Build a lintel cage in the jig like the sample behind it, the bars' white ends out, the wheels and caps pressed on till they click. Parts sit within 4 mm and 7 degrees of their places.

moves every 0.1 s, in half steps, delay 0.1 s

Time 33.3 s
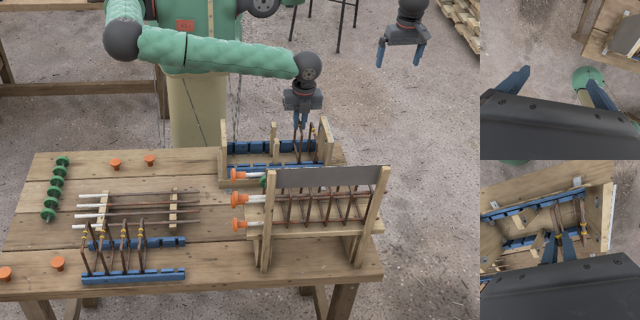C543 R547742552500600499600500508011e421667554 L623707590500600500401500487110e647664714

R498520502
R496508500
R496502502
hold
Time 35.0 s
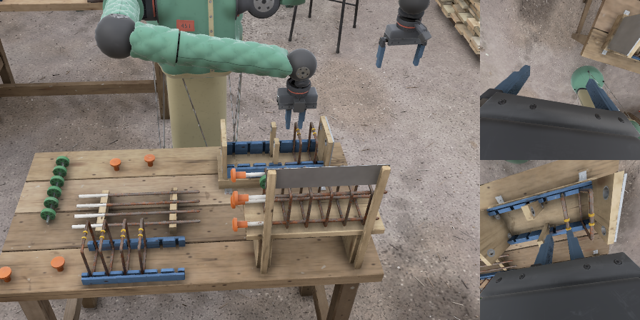C543 R540737548500600499600500508027e416664554 L623707590500600500401500487110e647665714

R413484454
R409490452e432504495
R407494450
R407496450
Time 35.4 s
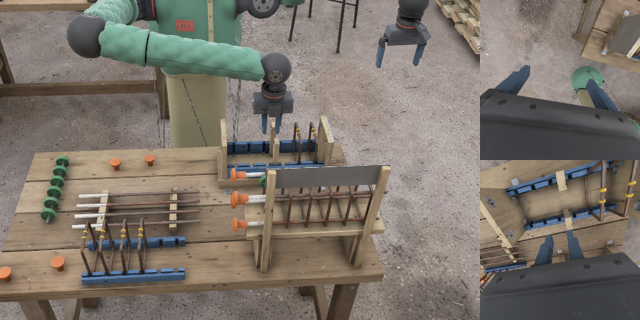C543 R521735538500600500600500508027e398663553 L623707590500600500401500487110e647665714

R405498448
R407498446e434512503
R409498444e440510505
R409498442500500500505e442514505
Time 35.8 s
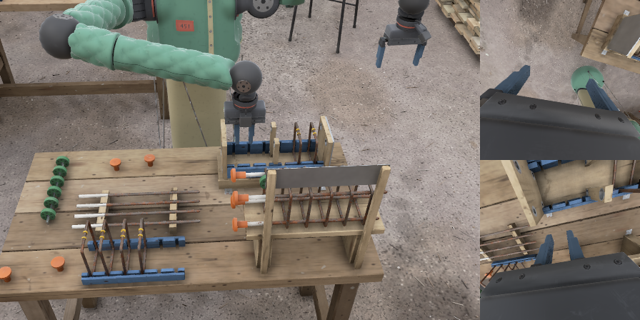C543 R501735526500600500600500508027e380665554 L623707590500600500401500487110e647665714

R413500442
R413502438
R415504434
R421506434
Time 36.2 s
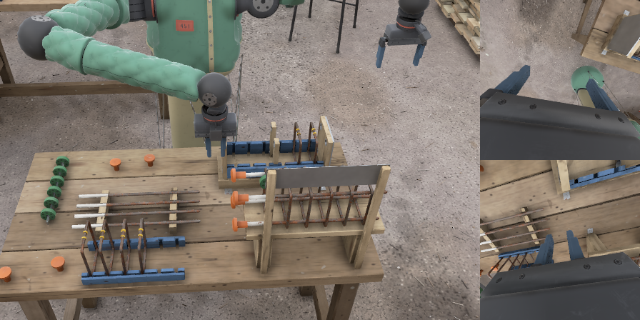C543 R482735512500600500600500508027e365667556 L623707590500600500401500487110e647665714

R421506430e476516502
R423506428
R423506426
R425510427
